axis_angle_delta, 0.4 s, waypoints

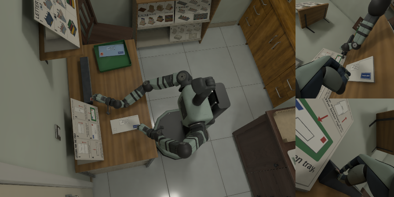R 763 -248 875, 65 -39 -65, 55 -34 76, 0, tips 13 28 105, 14 45 106, 5 36 62, -8 34 56. L 443 57 924, 25 -24 -94, -66 67 -35, 0, tips 18 -37 67, 14 -40 105, 5 -37 62, -8 -33 56. Base. Camera 587 471 2589, -13 -35 -93, -98 19 7

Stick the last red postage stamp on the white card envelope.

right position: 0.0 0.0 0.0; gripper: 0.1; thumb: 0.1 1.3 -0.4; index: 0.2 -1.0 -0.5; middle: 0.0 0.0 -0.2; ring: 0.0 0.0 -0.2
left position: 0.0 0.0 0.0; thumb: 0.0 -0.1 0.0; index: 0.0 0.0 0.0; middle: 0.0 0.1 0.1; ring: 0.0 0.0 0.0
base: 0.0 0.0 0.0
